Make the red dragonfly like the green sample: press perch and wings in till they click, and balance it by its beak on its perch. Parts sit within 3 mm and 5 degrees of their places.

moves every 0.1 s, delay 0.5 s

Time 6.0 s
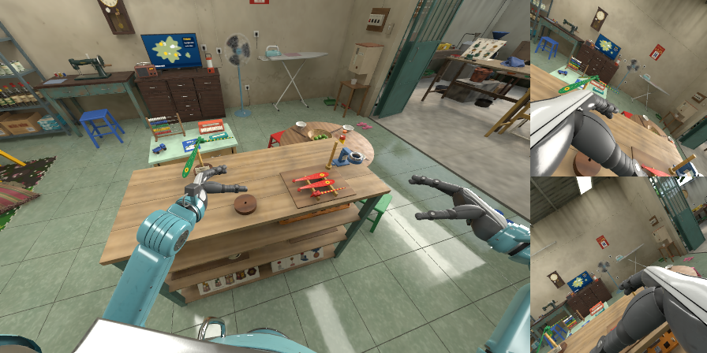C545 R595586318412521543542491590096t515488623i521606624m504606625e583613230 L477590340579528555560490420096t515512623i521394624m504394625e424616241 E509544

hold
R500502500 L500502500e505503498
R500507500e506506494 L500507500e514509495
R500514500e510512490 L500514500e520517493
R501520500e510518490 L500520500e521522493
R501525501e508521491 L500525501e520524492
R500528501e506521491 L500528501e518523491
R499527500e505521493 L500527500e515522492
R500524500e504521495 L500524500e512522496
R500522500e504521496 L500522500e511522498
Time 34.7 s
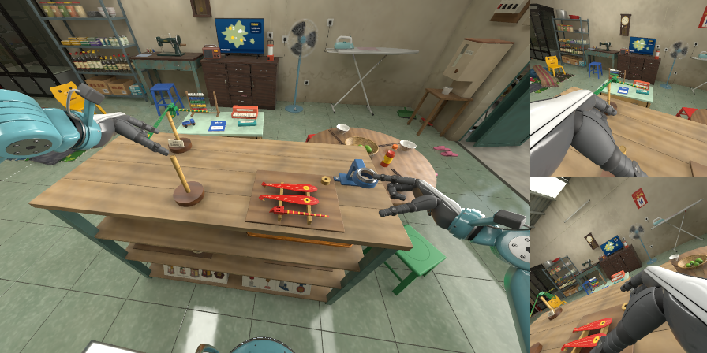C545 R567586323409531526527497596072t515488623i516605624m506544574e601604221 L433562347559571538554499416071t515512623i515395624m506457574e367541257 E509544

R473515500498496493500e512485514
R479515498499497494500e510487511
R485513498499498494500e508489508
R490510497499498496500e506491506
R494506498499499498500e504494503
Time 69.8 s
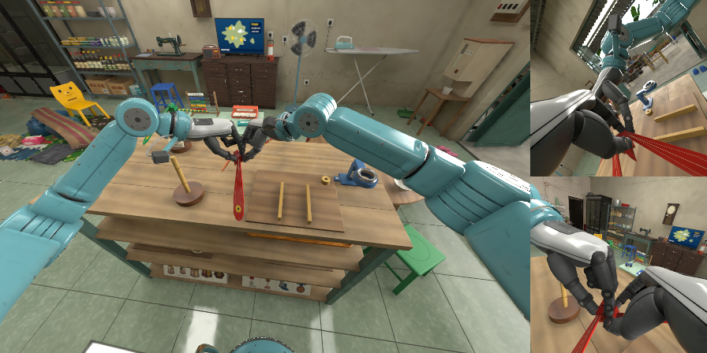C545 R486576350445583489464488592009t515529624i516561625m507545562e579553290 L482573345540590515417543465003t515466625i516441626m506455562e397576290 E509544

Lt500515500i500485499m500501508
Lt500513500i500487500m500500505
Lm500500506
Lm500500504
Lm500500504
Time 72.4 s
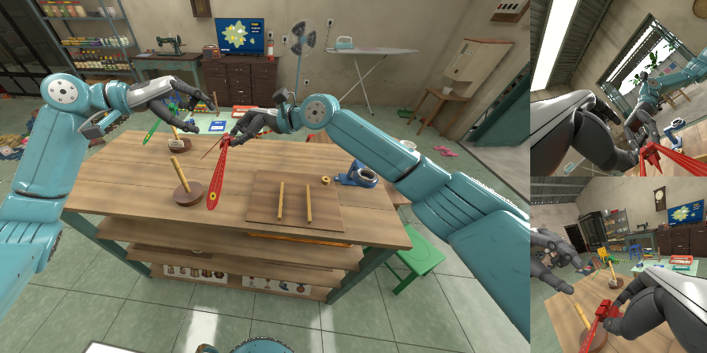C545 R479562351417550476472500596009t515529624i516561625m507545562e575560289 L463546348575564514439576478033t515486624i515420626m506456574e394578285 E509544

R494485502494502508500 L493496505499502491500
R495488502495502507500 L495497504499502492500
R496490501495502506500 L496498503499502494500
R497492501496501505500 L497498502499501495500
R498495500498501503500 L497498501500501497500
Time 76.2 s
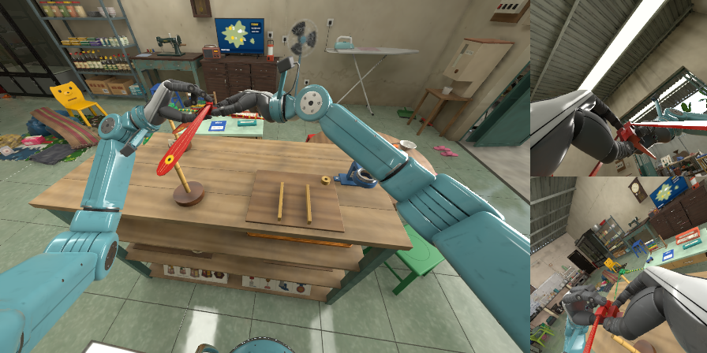C545 R472546352404516476478514596009t515529624i516561625m507545562e571560290 L466544353597524506477595480009t515471624i515437625m507456573e410591286 E509544

Lm500500497
hold
Lt505469487m500500497
Lt503476491i504524490
Rt502512496i501490497 Lt501492498i501509498m500500501
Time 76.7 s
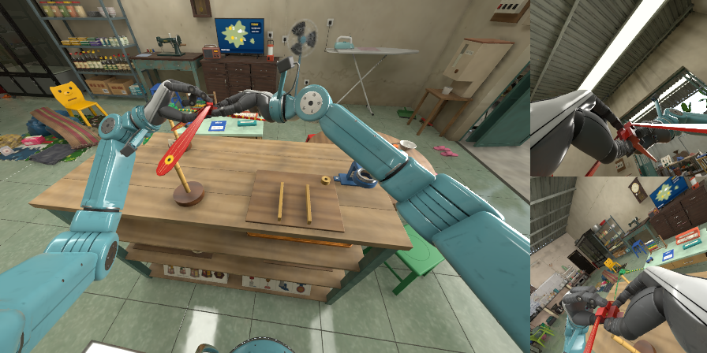C545 R472546352404516476478514596009t514529624i516561625m507545562e571560290 L466544352597524506477595480007t514470624i515439625m507456569e410591286 E509544

Lt500501500i500499500
Lt500501500i500499500
Lt500501500i500499500
Lt500502500i500499500
Lt500506500i500495500m500500501
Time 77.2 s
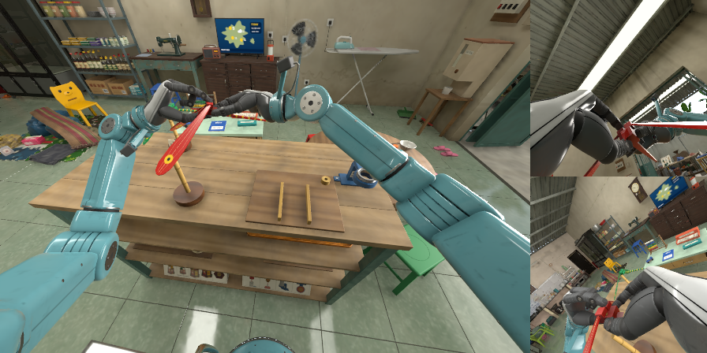C545 R472546352404516476478514596009t514529624i516561625m507545562e571560290 L466544352597524506477595480007t515470624i515438625m507456565e410591286 E509544

Lt500507500i500493500m500501503
Lt500505500m500500505
Li500497500m499500505
Lt501500500m499500504
L501499499
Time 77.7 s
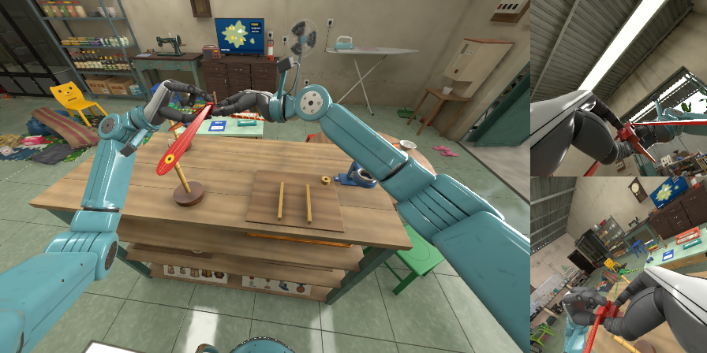C545 R472546352404516476478514596009t515529624i515561626m507545562e571560290 L466544353597524506477595480012t515473624i515435625m507456567e410591286 E509544

L501499497m500500502
L502499494
L502499493
L501499494
L501499495
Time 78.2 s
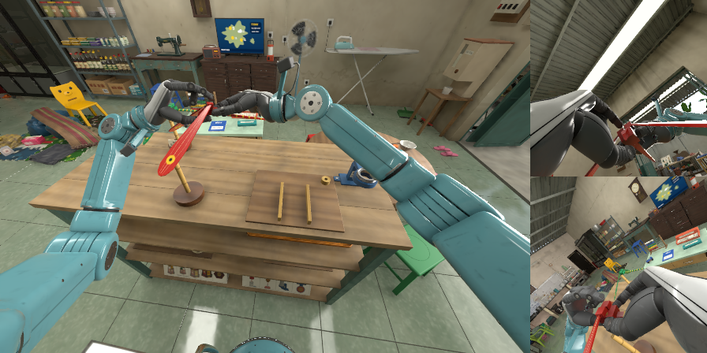C545 R472546352404516476478514596009t515529624i515561626m507545562e571560290 L466544353597524506477595480021t515478624i515428626m506457573e410591286 E509544

hold
hold
hold
Lt500496501i500505500
hold
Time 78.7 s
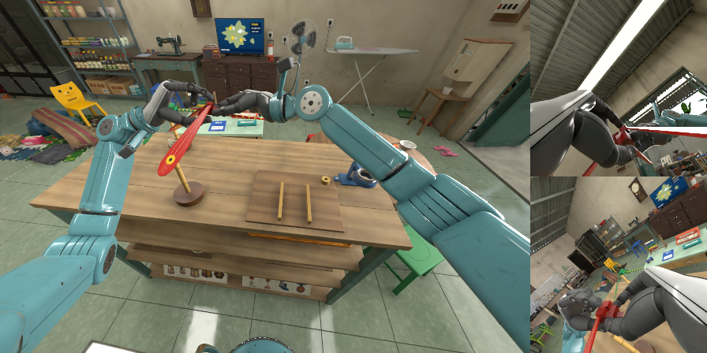C545 R472546352404516476478514596009t515529624i515561626m507545562e571560290 L467543350597524506477595480021t515478624i515428626m506457574e409592285 E509544

Lt500496500i500505500
Lt500495500i500506500
Lt500494500i500506500
Li500501500
Lt500496499i501505499
Lt501487496i502516495m500500498
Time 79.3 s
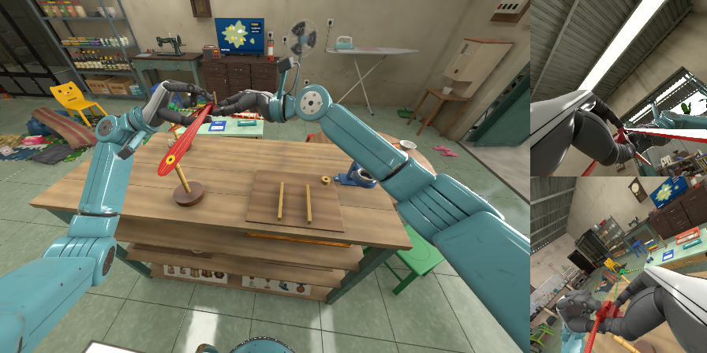C545 R472546352404516476478514596009t515529624i515561626m507545562e571560290 L467543349597524506477595480016t515475625i515432626m506457574e409593284 E509544

Lt502475490i504527489m500500497
Lt503468486i506533484m500500497
Lm500500497
Lt503468486i507533484m500500497
Lm500500497
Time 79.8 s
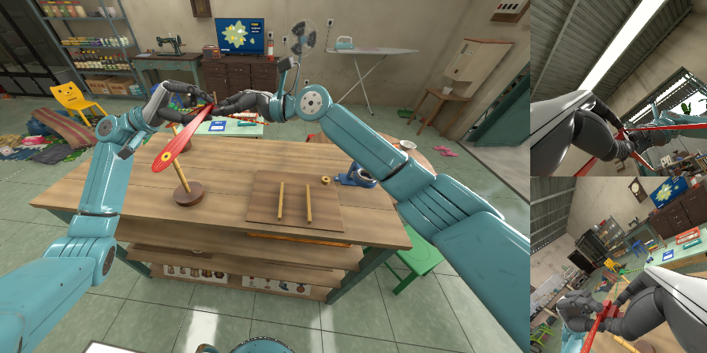C545 R472546352404516476478514596009t515529624i515561626m507545562e571560290 L467543349597524506477595480010t516471625i516435626m506457574e409593284 E509544

Lm500500497
Lm500500497
hold
Lm500500497
Lt502476490i505526489
